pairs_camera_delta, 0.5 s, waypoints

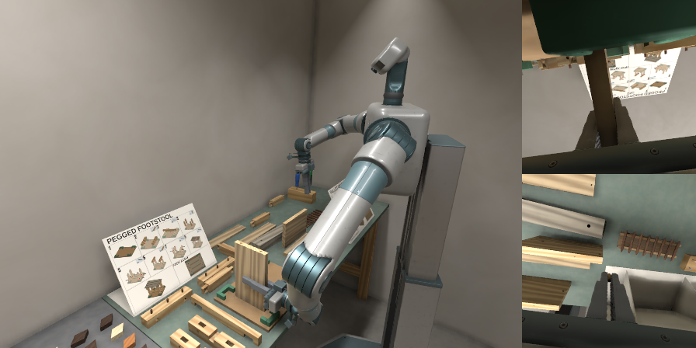R 253 94 1625, 13 95 28, 58 -31 75, 6. L -48 387 1110, -80 -21 56, -60 24 -76, 18. Base. Camera 823, 1 -95 -31

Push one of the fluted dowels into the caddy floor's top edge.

R: position x=-99 y=+31 z=-177 rotation rx=-0.1 ry=+1.2 rz=+0.8 grip=-6 | L: position x=+0 y=+1 z=+0 rotation rx=-0.4 ry=+0.1 rz=-0.5 grip=-18 | base forward=+0 left=+0 turn_left=+0.0
